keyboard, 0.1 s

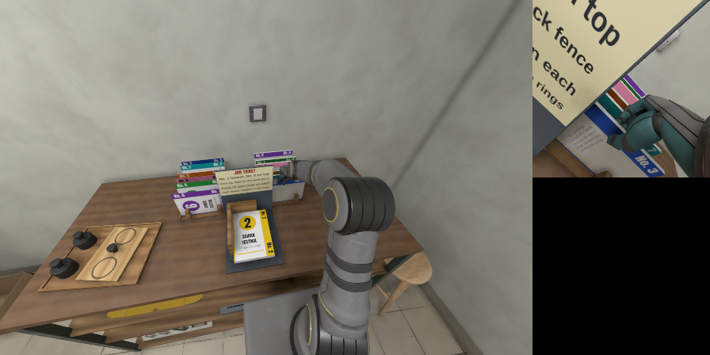R 77 548 584, -2 99 14, -16 -14 98, 13, tips 13 26 105, 18 52 105, 4 51 105. Base. Camera 695, 0 67 74, 100 0 0

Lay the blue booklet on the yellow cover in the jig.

> x6 thumb 0 6 0 index 0 -5 0 middle 0 -5 1
